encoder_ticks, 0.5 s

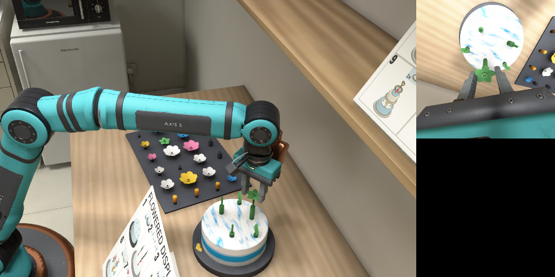R joints 11 22 69 0 89 -60, 859 -159 187, 0 1 -100, -76 65 0, 38. Camera 671 -948 982, 7 79 -61, 100 -8 1
2177,2294,2833,2052,3062,1360,38

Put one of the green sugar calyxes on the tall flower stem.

2175,2294,2839,2052,3055,1362,36
